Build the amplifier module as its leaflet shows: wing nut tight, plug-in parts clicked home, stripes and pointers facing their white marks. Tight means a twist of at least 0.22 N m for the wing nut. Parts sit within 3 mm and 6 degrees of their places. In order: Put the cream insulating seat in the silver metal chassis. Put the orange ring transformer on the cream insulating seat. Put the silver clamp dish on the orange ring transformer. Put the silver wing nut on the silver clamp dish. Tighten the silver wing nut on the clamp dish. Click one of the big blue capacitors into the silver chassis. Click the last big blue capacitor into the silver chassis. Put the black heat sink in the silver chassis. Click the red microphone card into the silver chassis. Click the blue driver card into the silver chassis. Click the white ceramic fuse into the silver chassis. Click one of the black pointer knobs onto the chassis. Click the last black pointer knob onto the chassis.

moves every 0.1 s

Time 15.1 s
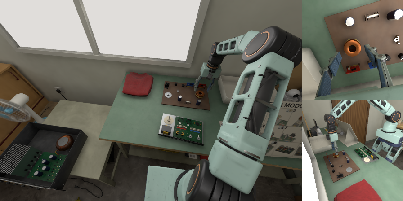C551 R586653403500600500401500515072e574543326

R500504499501501500500
R500509499
R500513499
R499515500
R499515500
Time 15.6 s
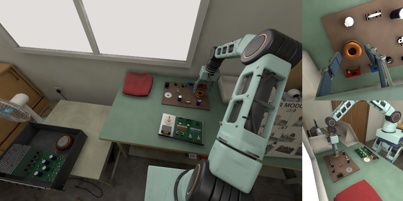C551 R586659402500600500401500516072e574545327

R500514500
R500512500
R500509500
R500505500
hold
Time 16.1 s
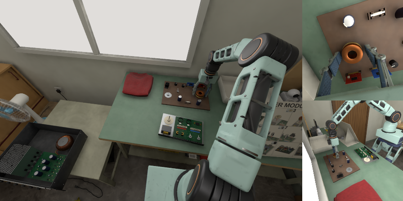C551 R586664402500600500401500516072e575548329

hold
R500500500500500500473
hold
hold
hold
